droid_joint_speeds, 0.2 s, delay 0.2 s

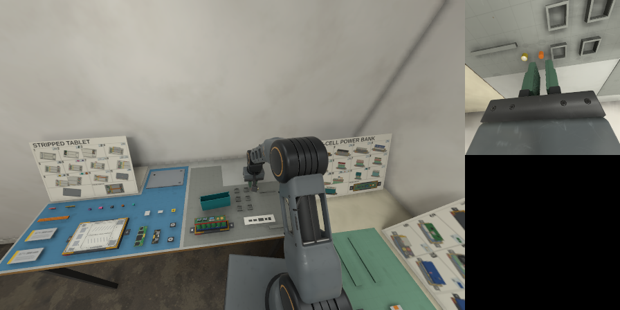R joints -13 38 101 0 41 2, 516 108 866, 0 0 -100, -19 98 0, 14. Torso joints 498. Base. Camera 22 173 1530, 72 6 -69, 8 -100 0

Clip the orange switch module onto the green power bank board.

[0.00, 0.05, 0.00, 0.00, -0.06, 0.00, 0.85, 0.000, 0.000, 0.000, 0.00]
